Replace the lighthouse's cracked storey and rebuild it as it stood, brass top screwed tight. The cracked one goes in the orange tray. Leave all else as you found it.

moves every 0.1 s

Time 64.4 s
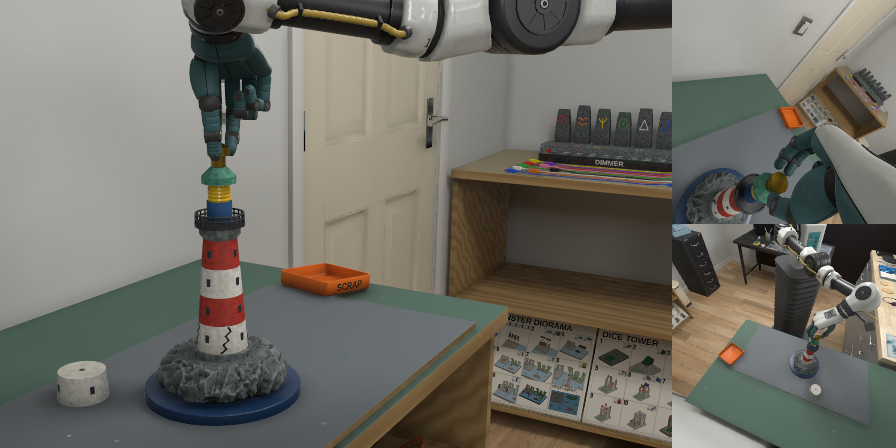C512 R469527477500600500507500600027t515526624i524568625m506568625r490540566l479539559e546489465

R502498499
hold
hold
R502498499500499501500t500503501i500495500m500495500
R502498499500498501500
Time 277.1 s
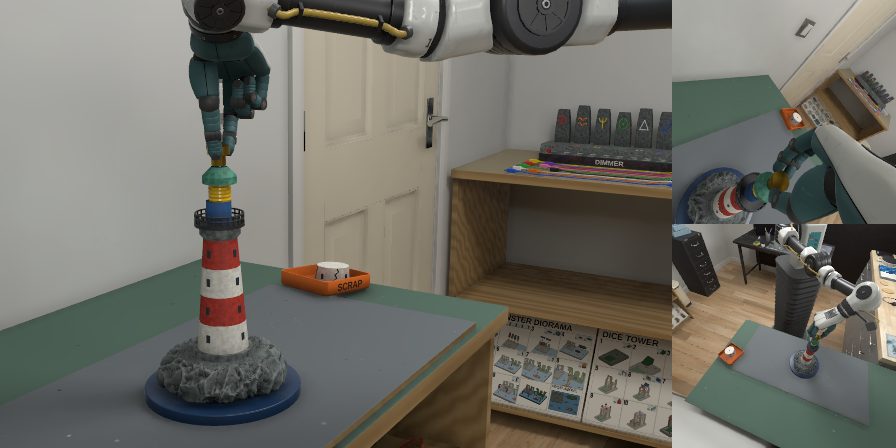C512 R468527477500600500505500600017t515531625i524563625m506563625r490543556l478542551e546489464

hold
R502498499500492500500t502511497i499495499m500494498
R502498499500484500500t499500500i500499500m500499500
R503498499500481500500t500498500i500502500m500502500
R502498500500476500500t499496500i500504500m500504500
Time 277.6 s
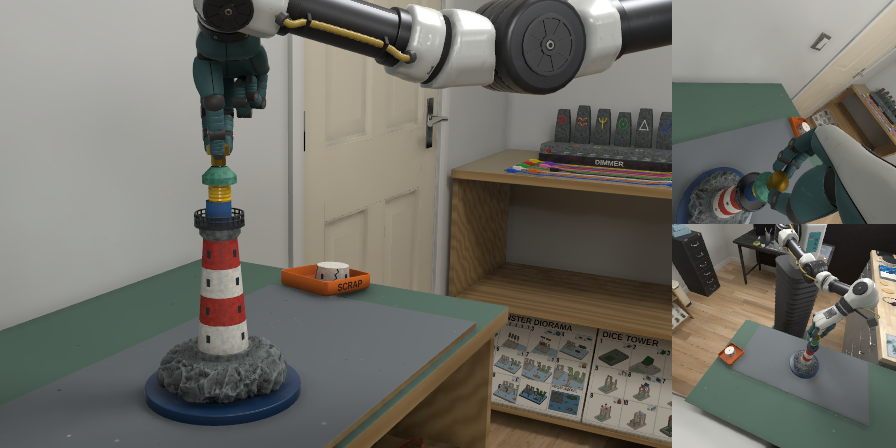C512 R469526477500600500487500599020t515529625i524564626m506564626r490543556l478542551e548501464

R502498499500469500500t500496500m500504500
R502498500500464500500m500503500
R502499500500459500500m500501500r500500503l501498502
R502499500500451500500r500499504l500499503
R502499500500443500500r500498507l501498506
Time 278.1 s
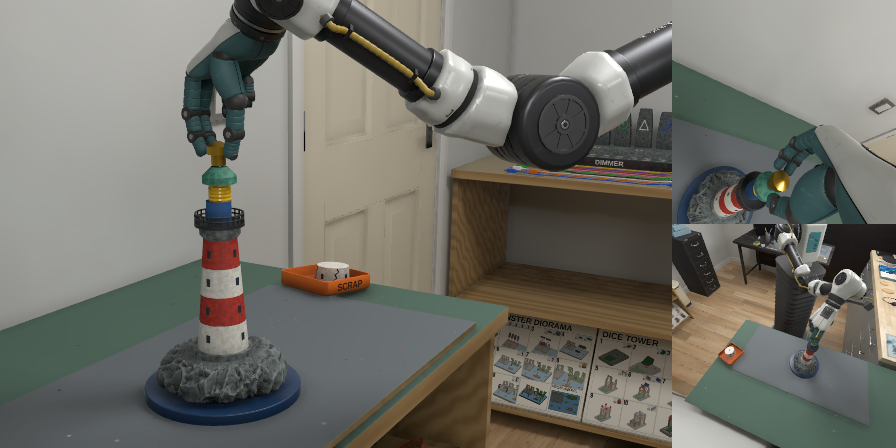C512 R469527477501600499427501568027t515526625i524568626m506568626r490542558l478540553e554520468

R501498500500440501500
R501498500500440501500r500500504l500500503
R501498500500439500500r500500502l500500502
R501497499500439500500r500500502l500500502
R501498499499438500500
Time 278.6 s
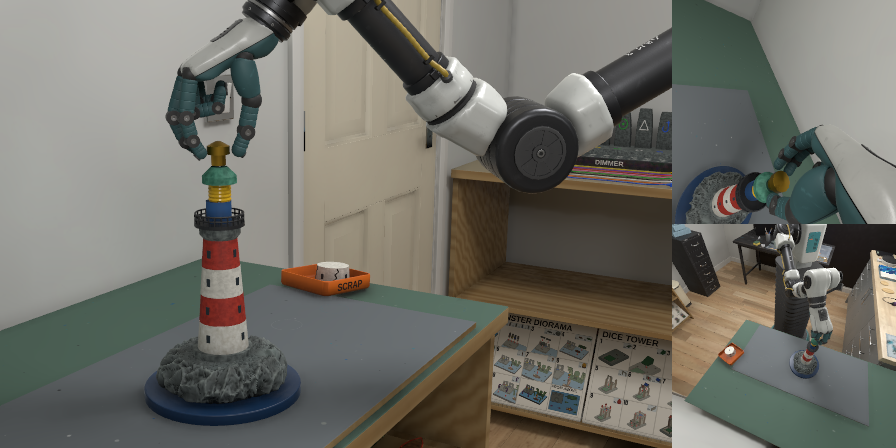C512 R469527477500600501406501467027t515526625i524568626m506568626r490541564l478540558e554526486

R502498499499440499500r500500502
R502497500499445499500
R502497499499450499500
R502497499498461500500
R502497499499472500500
